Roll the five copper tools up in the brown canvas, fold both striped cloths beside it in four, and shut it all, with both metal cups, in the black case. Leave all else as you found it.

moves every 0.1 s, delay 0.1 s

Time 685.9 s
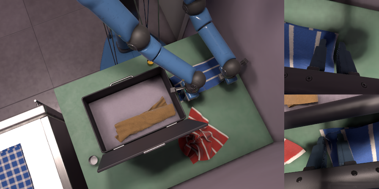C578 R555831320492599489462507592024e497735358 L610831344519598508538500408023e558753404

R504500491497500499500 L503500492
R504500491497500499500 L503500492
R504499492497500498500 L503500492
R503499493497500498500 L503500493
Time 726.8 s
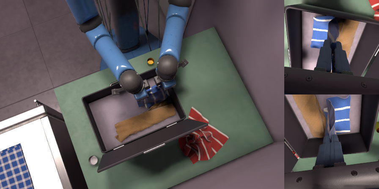C578 R503783315522598502462507592003e448742380 L525783324502600494539493408009e541740404

R495500512499500500500 L495500512499500500500
R495500511 L495500511
R495501512 L495501512
R495501512499500501500 L495501512500500501500
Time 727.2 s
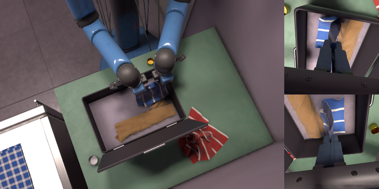C578 R500783320522598501462508592003e444743385 L523783329503600493539492408009e541741409

R495500512 L495500512
R495500512 L495500512499500500500
R496500511 L495500511
R497500506 L497500507
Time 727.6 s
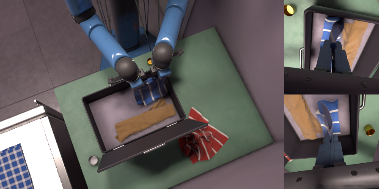C578 R498784326521598500462508592003e441742390 L521783334502600492539492408009e542742414

hold
hold
hold
R501500500499500500500
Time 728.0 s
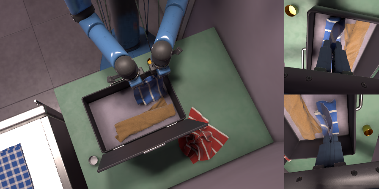C578 R498784326521598500462508592003e441742390 L520783335502600492539492408009e542742414

hold
hold
L500500500
hold
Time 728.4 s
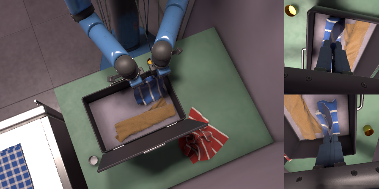C578 R498784326521598499462509592003e440742390 L521784335502600492539492408009e542742414

hold
hold
R499493502499500501500 L500493501498501501500
R499487503497500501500 L499487503497501501500
R499485503497500501500 L499486504497500501500
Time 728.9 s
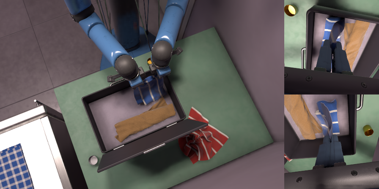C578 R498782326520598497462510592003e440742391 L521781335501599490538490408009e542742416

R499485503497500501500 L499486504497500501500
R499485503497500501500 L499485503497500501500
R499486503497501501500 L499485502496500501500
R499486502497501501500 L499486502496501501500
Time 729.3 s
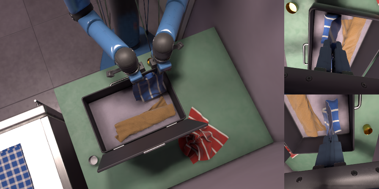C578 R497775328519598492462514591003e439742392 L520775336500599485538486409009e543742418

R500485503496500501500 L499485503497501501500
R499485504496500501500 L499485504497500501500
R498485505497500501500 L498485505497500501500
R498484506497500501500 L498484506497500501500
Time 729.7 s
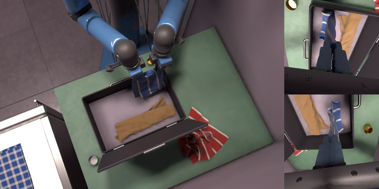C578 R497769329517598487463519591003e438742392 L520768338498598479538482409009e544742420

R498484506496501501500 L498484505496501501500
R499485505496501501500 L498485505496501501500
R498486505497500501500 L498485506497500501500
R497490507 L498490507
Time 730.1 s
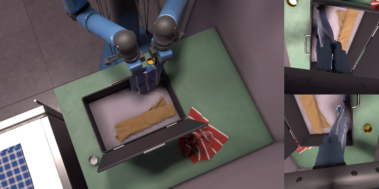C578 R496762331516597481463523590003e437742392 L519761340496596474538477410009e544743422

R497495508 L497495508
R496498509 L496497509
R496498508 L496498508
R498498505 L498499505
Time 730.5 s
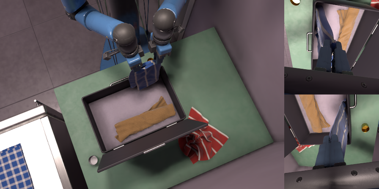C578 R495759335516597481463524590003e434741394 L517759344496596473538476410009e545743424

hold
hold
hold
hold
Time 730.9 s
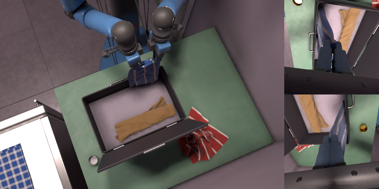C578 R494759336516597481463524590003e434741394 L517759345496596473538477410009e545743424

hold
hold
hold
R500500500
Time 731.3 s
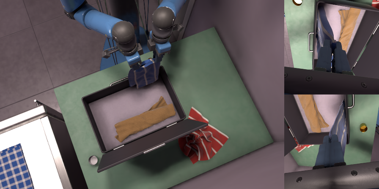C578 R494759336516597481463524590003e434741394 L517759345496596473538477410009e545743424

hold
hold
hold
hold
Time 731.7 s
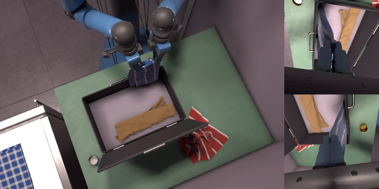C578 R495759336516597481463524590003e434741394 L517759344496596473538477410009e545743424

hold
hold
R502506494501500499500 L502506495501500499500
R504512489502500499500 L504512489502500499500
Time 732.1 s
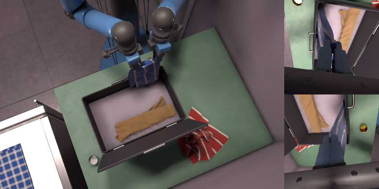C578 R495759336516597481463524590003e435741394 L517759344496596473538477410009e545743424

R505514487502500499500 L505514486503500499500
R505514486502500499500 L505514486503499499500
R505513486503499499500 L505512486503499499500
R505511486504499499500 L505511487503500499500
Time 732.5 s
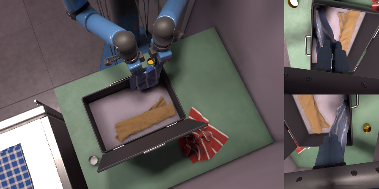C578 R497766330517597485463521590003e438742392 L519766338498597478538480410009e543742419

R505511487504500499500 L506511487503500499500
R505511487503500499500 L506512487504500499500
R506511486503500499500 L505511486504499499500
R505512486503500499500 L505511486503499499500
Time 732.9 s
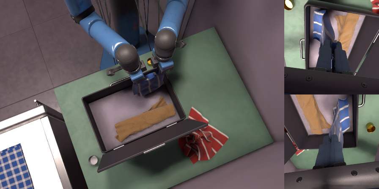C578 R499771323519598491462516591003e443742387 L522771332500599484538485409009e542742413

R505513486503499499500 L505513487503500499500
R505514487504499499500 L505515487503500499500
R505514487504500499500 L505514487503500499500
R505514487503500499500 L505514488504500499500
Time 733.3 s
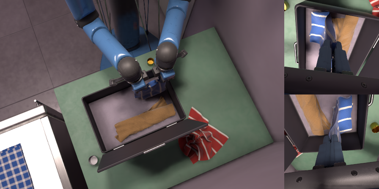C578 R501777317520598497462511592003e446742382 L524777326501599489538489408009e541741407

R505514487503500499500 L505515487504500499500
R505515487503500499500 L505515487503500499500
R505515488503500499500 L505514488503500499500
R505514489503500499500 L505514488
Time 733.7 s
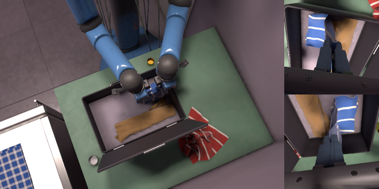C578 R504784311522598502462507592003e450742376 L526784320503600494538494408009e540739400

R504514489502500500500 L505515489502499500500
R504514488502500500500 L505514489503499500500
R505514488503500499500 L505514489503500499500
R505513489 L504513489502500499500
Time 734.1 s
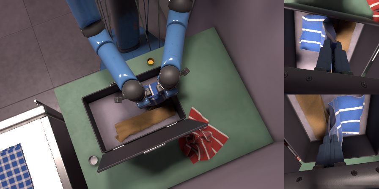C578 R506791306523597506462504592003e453741371 L528791315503600499539498408009e540737394

R502508494501500500500 L503508493
hold
R500499501
hold
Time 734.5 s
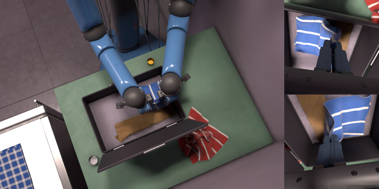C578 R507794304523597507462502592003e454741369 L530794312504600500539498408009e540736392

hold
hold
hold
hold
